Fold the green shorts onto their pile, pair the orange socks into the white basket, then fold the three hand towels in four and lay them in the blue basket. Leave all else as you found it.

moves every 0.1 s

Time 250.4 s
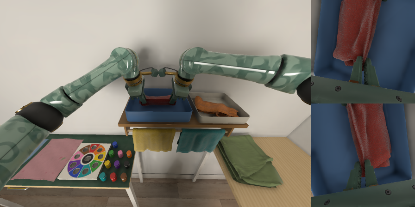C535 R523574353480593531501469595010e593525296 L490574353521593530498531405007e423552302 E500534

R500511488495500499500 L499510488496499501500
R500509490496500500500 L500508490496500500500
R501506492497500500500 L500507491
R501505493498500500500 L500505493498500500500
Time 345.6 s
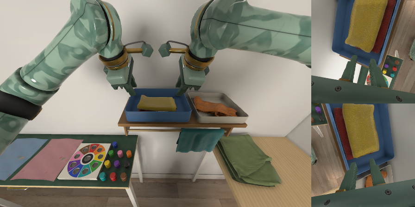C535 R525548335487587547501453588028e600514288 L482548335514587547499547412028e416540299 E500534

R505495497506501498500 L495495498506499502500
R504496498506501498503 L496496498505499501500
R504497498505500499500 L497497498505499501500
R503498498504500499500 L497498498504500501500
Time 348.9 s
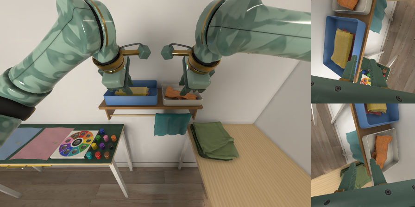C535 R528547333491582556500443582031e602512286 L480547334511582556499557418028e413539298 E500534

R505502500501500500500 L505502500
R509505502 L509505502501500500503
R515509504502500500500 L515509504502499501500
R519512505503500499500 L519512505503499501500
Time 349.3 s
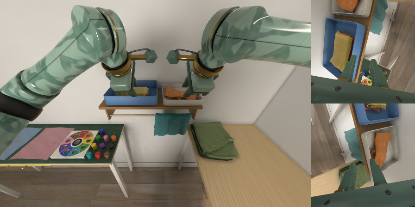C535 R532549335491581558500442581031e606515285 L484549335510581557499558418031e416540299 E500534

R524515507503501499500 L524515505504499501500
R527518508503501499503 L527517506504499501500e525517508
R528520508504500499500 L528520507505499501500
R529521508505500499500 L529522507505499501503
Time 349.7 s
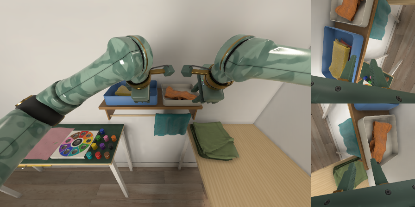C535 R544558338492577563500437578034e614524282 L496558339508577563500563423032e426547303 E500534

R526522508505500500500 L526523507505499501500
R523523508505501500500 L523523506505499501500
R518523507505501499500 L518523506505499501500e520525500
R514523507505500499500 L515523506505499501500
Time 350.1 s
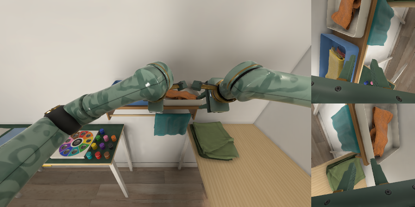C535 R554568342494573569500431573034e622533277 L506568342506573568500569427034e436556304 E500534

R509523506506500499500 L510524506506499501500
R505523506507501499503 L505523505507499501503
R501524505509501499500 L502524505509499501500
R499524505511501499500 L501524505511499500500
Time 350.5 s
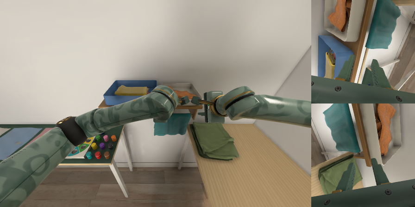C535 R556579345496564577500423564037e625542275 L509579344503564576500577436037e439566302 E500534

R499525504512501500500 L501525505512499500500
R498526504512501500500 L501525504513499501500
R498525503512501500500 L500525504513499501500
R498524503512501500504 L500525504512499501503
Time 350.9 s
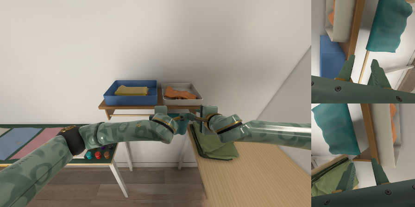C535 R555590347497550587501413550037e624552276 L509590346502549587501587451037e437574299 E500534

R498524504512500499500 L500525504512499501500
R499524504512500499504e495520501 L500524504512499501503
R499523505512501500500 L500523505512499501500
R499522506513501500500 L500522505512500500500
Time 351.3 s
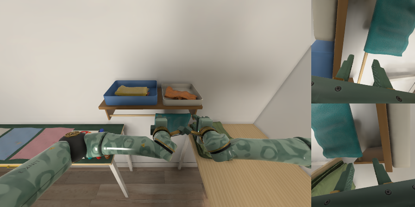C535 R555601349499533594500406533042e622562276 L509601349500533594500594467041e437579297 E500534

R499521508512501500500 L500521507512500500500
R499520510512500500500 L500520511512500501500
R499517514512500500500 L500517515511500501500
R500516517511500500500 L500515517510500500500
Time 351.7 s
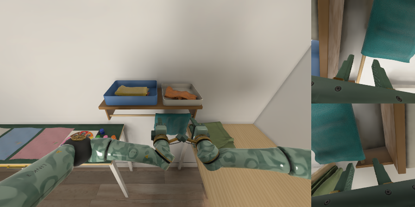C535 R555609355499516599500401516042e618571277 L509609354499516599500599484041e439582296 E500534

R500513517509500500500 L499513517509500500500
R499510515507500500500e489507508 L499511515507501500500
R499507512505500500500 L500507512505501500500
R500504509504500500500 L500504508503500500500
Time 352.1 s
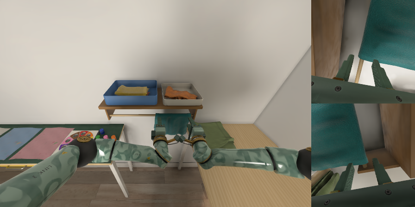C535 R555613361500506600500400506042e613575280 L509613361500506600500600494041e443583295 E500534

R500502504 L500502504502500500500
hold
hold
hold
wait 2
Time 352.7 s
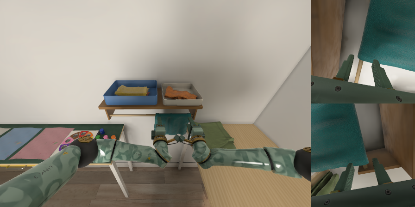C535 R554614361499505600500400505042e612576281 L509614361500505600500600495041e443583295 E500534

R500500502 L500499501
R500500504500500500497 L500500504e503495502
R500499507 L500500507
R501500510 L500500510500500500496
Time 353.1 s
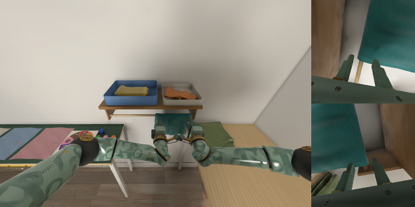C535 R555614363500505600500400505039e611576281 L509614363500505600500600495041e444582296 E500534

R501500513 L500500512
R500500514500500499497 L500499514
R500500515 L500500515
R500500515 L500500515
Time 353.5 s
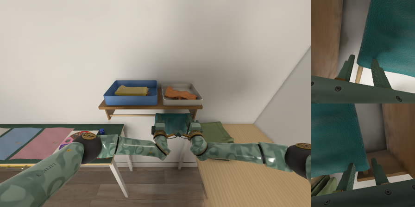C535 R555615370500505600500400505036e609576283 L509614369499505600500600495037e447580297 E500534

R500500515 L500500515
R499500514 L500500514
R500500513 L500500512
R500500510 L500500510
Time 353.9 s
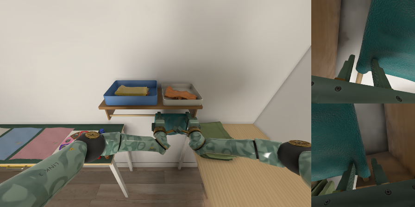C535 R555615376500505600500400505036e606575286 L509615376499505600500600495037e450579297 E500534

R500500507 L500500508
R500500505e496496504 L500499505
R500499503 L500500502
hold
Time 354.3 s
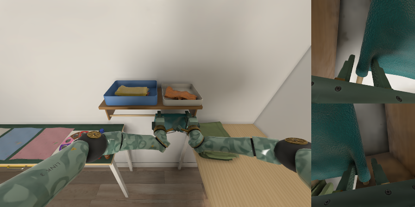C535 R555615379500505600500400505036e604574287 L509615378500505600500600495037e451579297 E500534

hold
L500499500
hold
hold
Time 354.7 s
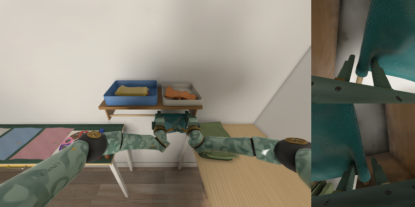C535 R555615379500505600500400505036e604574287 L509615379500505600500600495037e451579297 E500534

hold
hold
R500500500500500500497 L500500499500500500497
hold
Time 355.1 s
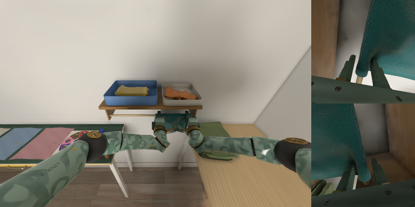C535 R555615379500505600500400505033e604574287 L509615378500505600500600495034e451579297 E500534

L499499500500500500497
R500499499500500500497 L499499500
L500499499500500500497
R500499499500500500497
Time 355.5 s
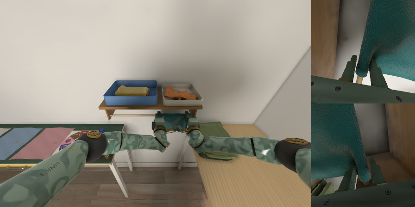C535 R555615379500505600500400505027e604574287 L509615378500505600500600495028e451579297 E500534

L500500500500500500497
R500499500500500500497
L500499499500500500497
R499499500500500500497
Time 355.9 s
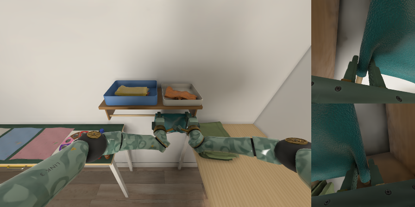C535 R555615379499505600500400505024e604574287 L509615378500505600500600495023e451579297 E500534

L500499500500500500497
R500498499501500500497
L500498499501500500497
R500498500501500500497
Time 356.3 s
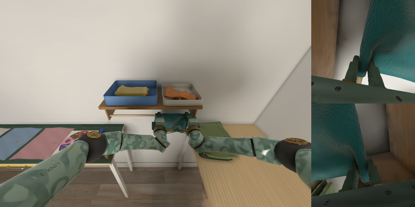C535 R555616379499505600500400505020e604575287 L509615378500505600500600495020e451579297 E500534

L500499499500500500497
R500498499500500500497
hold
hold
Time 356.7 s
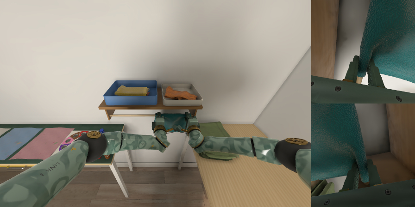C535 R555616379499506600500400506020e604574287 L509615378500505600500600495020e451579297 E500534

hold
hold
R499497500
hold
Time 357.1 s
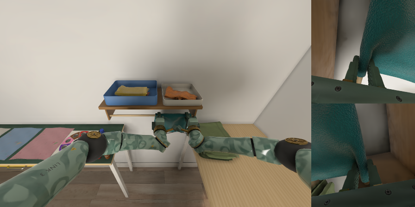C535 R555616379499506600500400506020e604574287 L509615378500505600500600495020e451579297 E500534

hold
hold
R499497498 L500498498
R499496497 L500498496
R499496495 L500498495e500498502
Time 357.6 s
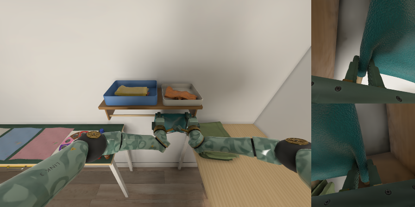C535 R555616378500506600500400506020e604574287 L509615378500506600500600494020e451579297 E500534

R499496494 L500498494
R500496494 L500498493
R500496493 L499498493
R500497493 L499498494
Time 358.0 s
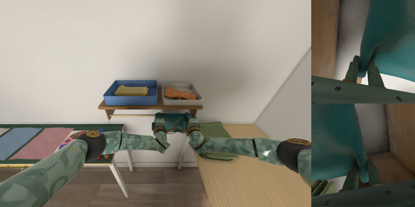C535 R555615377499506600500400506020e605574286 L509615376500506600500600494020e450578297 E500534

R500497493 L500498494501500500497
R500497493 L500498494
R500497493 L500498493
R500497493 L500498493
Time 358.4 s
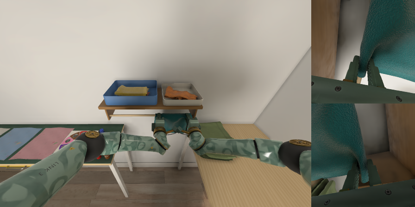C535 R555615375499506600500400506019e606575285 L509615375500505600500600495019e449578297 E500534

R500497494501500500497 L500498494
R500497496 L500498495500500500497
R500499497501500500497 L500499496
R500500497 L500500497500500500497
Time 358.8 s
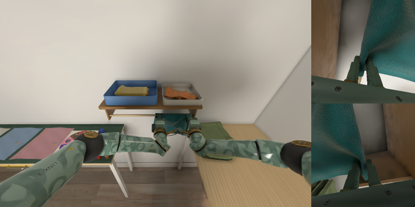C535 R555614374499505600500400505015e607575285 L509615373500505600500600495016e448579297 E500534

R500500496500500500497 L499500497
R500500496 L499499496501499500497
R500500496500500500497 L500499496
R500500496 L501499496500500500497
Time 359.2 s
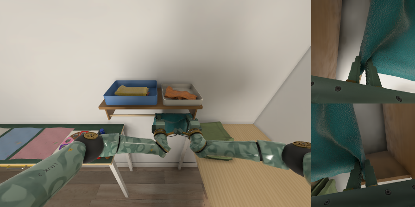C535 R555614373499505600500400505009e608575285 L509615372499505600500600495012e448580297 E500534

R500500496500500500497 L500499497
L499499498
hold
hold
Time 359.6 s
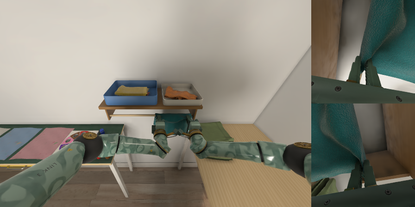C535 R555614372499505600500400505007e608575284 L509614371499505600500600495011e448580297 E500534

hold
hold
hold
R499500499
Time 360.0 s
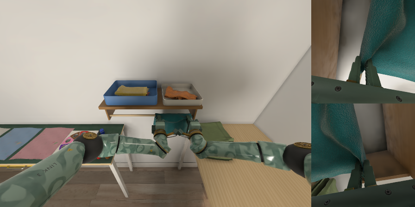C535 R555614372499505600500400505007e608575284 L509614371499505600500600495011e448580297 E500534

hold
hold
hold
hold
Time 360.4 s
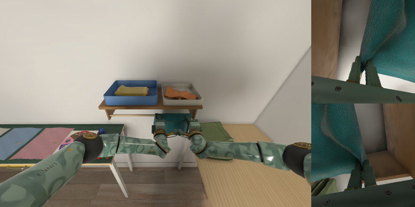C535 R555615371499505600500400505007e608576284 L509614371499505600500600495011e448580297 E500534

hold
hold
L500500499500500500494
R500499496499500500500 L500499495499500500494
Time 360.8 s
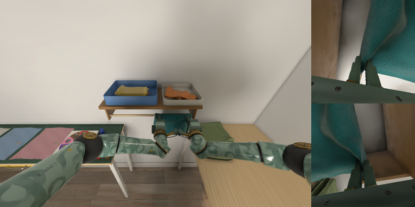C535 R555615371499505600500400505007e608575284 L509614371499505600500600495011e448580297 E500534

R500499492498500500500 L500499491498500500494
R500498487497500500500 L500498487497500500500
R501498483495500500500e509493496 L500498483496500500500e492499501
R501497479494500500500 L500497479494500500500
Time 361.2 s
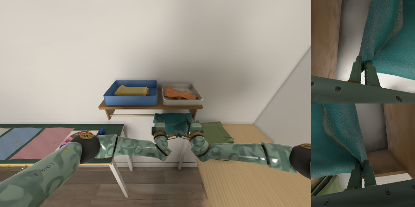C535 R555614366499510599500401510007e611574282 L509614366499510600500600490009e445580297 E500534

R500496476494500500500 L500497476493500500500
R500495475493500500500 L500497475492500500500
R500496475492500500500 L500496475492500500500
R501496477492500500500 L500496477492500500500e493503498
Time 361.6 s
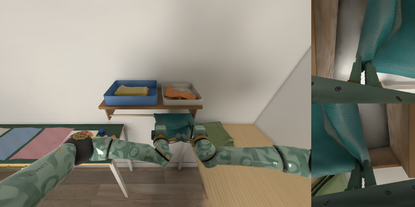C535 R555613357499519598500402519007e617572279 L509613357500520598500598480009e440582296 E500534

R500495478492501500500 L500496479492500500500e495502499
R500495480491501500500 L500496482492500500500e495502499
R499495481491502500500 L499495483491501500500
R498495481491502500500e503493500 L498495483491501500500
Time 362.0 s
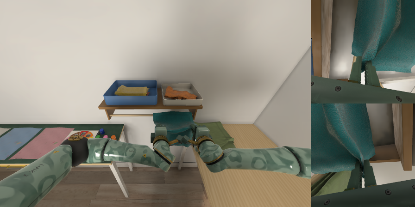C535 R554610347500534594500406534007e620569276 L509610347501534594499594466009e437582296 E500534

R497495481491502500500 L496495483491501500500
R496495482491502501500 L495495484491501501500
R495495483491502501500 L495495485491502501500
R494494483491502500500 L494495486491502500500
